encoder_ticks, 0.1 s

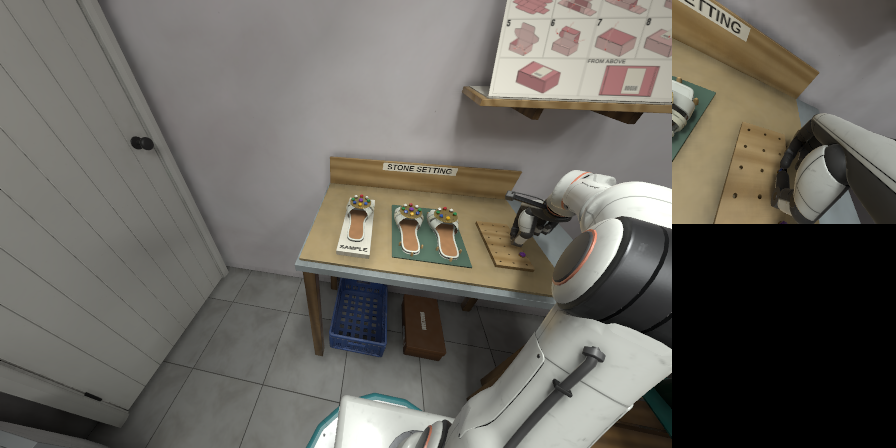R joints 31 19 89 -3 41 -23, 666 -317 846, 0 0 -100, 92 -39 0, 0, tips 24 50 155, 27 77 156, 9 62 101, -14 57 90, -30 56 81. Torso joints 287. Base. Camera 25 170 1364, 76 14 -64, 18 -98 0
2400,2262,3066,2018,2515,1783,0,24,50,155,27,77,156,9,62,101,-14,57,90,-30,56,81,287,0,0,2048

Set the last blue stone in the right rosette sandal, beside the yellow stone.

2400,2262,3066,2018,2515,1783,0,25,54,153,27,74,154,9,62,96,-14,57,86,-29,57,77,287,0,0,2048
